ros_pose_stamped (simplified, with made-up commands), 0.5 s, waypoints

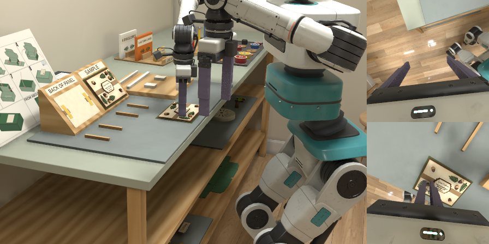R 416 -80 31, 0 0 -100, -13 -99 0, 13. L 400 345 206, 0 0 -100, -57 -82 0, 126. Base. Camera 671 1548 626, -15 -92 -36, -99 15 2
right_pose: {position: {x: 0.4156, y: -0.0795, z: 0.0309}, orientation: {x: -0.998, y: 0.064, z: 0.000, w: 0.001}}
right_gripper: {position: 0.0129}
left_pose: {position: {x: 0.3999, y: 0.3452, z: 0.2063}, orientation: {x: -0.954, y: 0.301, z: 0.001, w: 0.002}}
left_gripper: {position: 0.1261}
base: {forward: 0.0000, left: 0.0000, turn_left: 0.000}

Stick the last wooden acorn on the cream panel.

right_pose: {position: {x: 0.4146, y: -0.0798, z: 0.0370}, orientation: {x: -0.998, y: 0.064, z: -0.001, w: 0.001}}
right_gripper: {position: 0.0167}
